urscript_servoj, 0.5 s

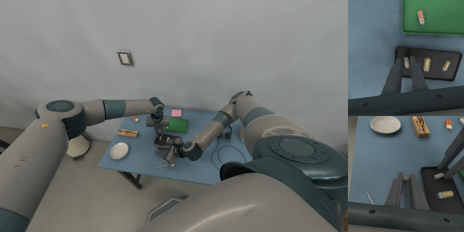R joints 59 49 -117 137 -14 -62 85, 445 -118 36, 62 44 -65, 58 -82 0, 16. L joints 84 -10 -113 75 -90 68 -122, 538 -174 39, -2 1 -100, -47 -88 0, 18. Torso joints 771. Camera 124 -42 695, 58 -33 -74, -50 -87 0
servoj([1.0356, 0.8586, -2.0507, 2.3932, -0.2472, -1.0806, 1.4890]) # right
rq_move(222) # right
servoj([1.4623, -0.1764, -1.9687, 1.3003, -1.5635, 1.1829, -2.1319]) # left
rq_move(219) # left
set_torso([0.771])

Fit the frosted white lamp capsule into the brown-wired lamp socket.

rq_move(239) # right
servoj([1.4329, -0.1839, -1.9844, 1.2722, -1.5794, 1.1662, -2.1430]) # left
